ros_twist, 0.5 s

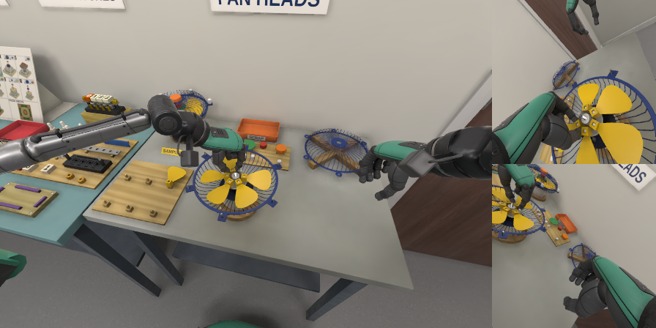R 427 -174 172, 0 0 -100, 90 43 0, 30, tips 15 24 125, 21 69 126, 4 70 126, -12 70 122, -27 72 109. L 457 141 123, 9 -2 -100, -56 82 -7, 3, tips 15 -34 124, 16 -58 126, 7 -45 63, -10 -43 56, -22 -42 51. Base. Head 13 42. Camera 110 19 513, 68 17 -72, 22 -97 -1

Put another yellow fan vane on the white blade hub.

right_twist: {linear: {x: 0.000, y: 0.000, z: 0.000}, angular: {x: 0.00, y: 0.00, z: 0.00}}
right_gripper: {position: 0.030}
right_thumb: {thumb_x: 0.000, thumb_y: 0.000, thumb_z: 0.000}
right_index: {index_x: 0.000, index_y: 0.000, index_z: 0.000}
right_middle: {middle_x: 0.000, middle_y: 0.000, middle_z: 0.000}
right_ring: {ring_x: 0.000, ring_y: 0.000, ring_z: 0.000}
right_little: {little_x: 0.000, little_y: 0.000, little_z: 0.000}
left_twist: {linear: {x: 0.004, y: 0.004, z: 0.006}, angular: {x: 0.00, y: 0.00, z: 0.00}}
left_gripper: {position: 0.011}
left_thumb: {thumb_x: -0.002, thumb_y: 0.023, thumb_z: 0.002}
left_index: {index_x: -0.004, index_y: -0.025, index_z: 0.003}
left_middle: {middle_x: 0.000, middle_y: 0.000, middle_z: 0.004}
left_ring: {ring_x: 0.000, ring_y: 0.001, ring_z: 0.002}
left_little: {little_x: -0.001, little_y: 0.002, little_z: 0.002}
cmd_vel: {linear: {x: 0.000, y: 0.000}, angular: {z: 0.000}}
head: {pan: 0.00, tilt: 0.00}
